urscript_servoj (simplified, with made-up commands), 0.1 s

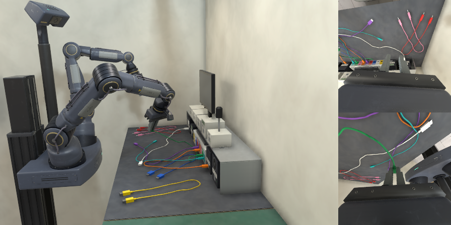R joints 6 43 34 84 -11 75 -98, 448 -27 145, -33 40 -86, -77 -64 0, 9. L joints 52 -10 41 102 -6 65 -24, 398 310 274, 30 -7 -95, 20 98 0, 24. Torso joints 455. Base. Camera 447 -1372 521, 7 97 -22, 100 -8 -4
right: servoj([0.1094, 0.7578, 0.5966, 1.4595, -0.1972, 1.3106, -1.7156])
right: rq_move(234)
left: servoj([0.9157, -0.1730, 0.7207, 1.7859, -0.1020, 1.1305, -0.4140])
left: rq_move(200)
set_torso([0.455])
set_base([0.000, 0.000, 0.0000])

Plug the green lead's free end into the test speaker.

right: servoj([0.2054, 0.6575, 0.5673, 1.5317, -0.1368, 1.2168, -1.6255])
right: rq_move(255)
set_base([0.000, 0.000, -0.0001])
